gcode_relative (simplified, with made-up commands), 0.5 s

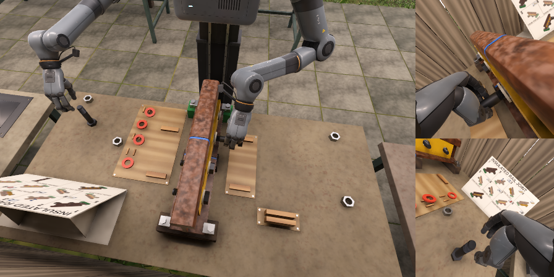R 373 -535 147, 1 0 -100, 98 19 1, 42, tips 17 17 123, 26 76 125, 6 75 124, -13 40 67. L 435 106 116, 0 -10 -100, -100 3 -1, 16, tips 16 -28 123, 25 -61 125, 6 -61 125, -14 -42 56. Base. Camera 840 87 795, -51 -8 -86, -15 99 0

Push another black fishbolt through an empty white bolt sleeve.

T2 G91 G1 X0.4 Y-26.6 Z-0.6 A0.0 B0.0 C0.0 S1.3
